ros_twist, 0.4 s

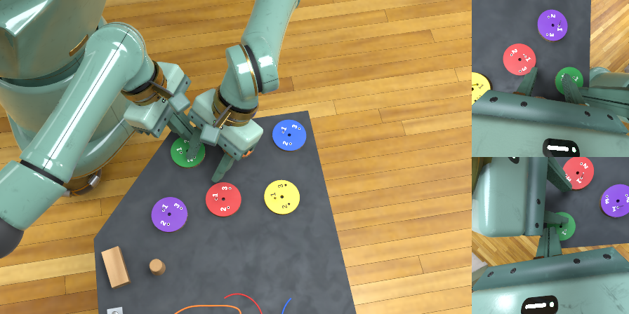R 536 -73 35, 44 8 -89, 17 -99 -1, 0. L 594 -97 23, -7 -51 -86, -99 12 1, 50. Camera 810 -320 849, -20 30 -93, 81 58 1

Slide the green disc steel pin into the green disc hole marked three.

right_twist: {linear: {x: 0.001, y: -0.003, z: -0.006}, angular: {x: 0.00, y: 0.00, z: 0.00}}
right_gripper: {position: 0.000}
left_twist: {linear: {x: 0.000, y: -0.001, z: 0.000}, angular: {x: 0.00, y: 0.00, z: 0.00}}
left_gripper: {position: 0.050}
